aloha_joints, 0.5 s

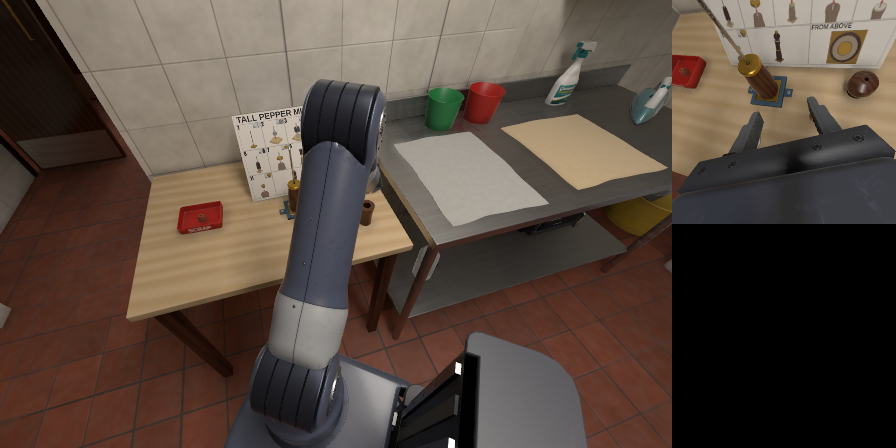R joints 86 45 90 70 39 69, 228 -533 142, 62 -36 -70, -50 -87 0, 66. Torso joints 522. Camera -33 79 745, 23 -62 -75, -93 -35 0
[1.504, 0.782, 1.568, 1.218, 0.683, 1.205, 0.60, 0.522]

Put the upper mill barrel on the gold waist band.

[1.761, 0.880, 1.495, 1.129, 0.839, 1.073, 0.60, 0.522]
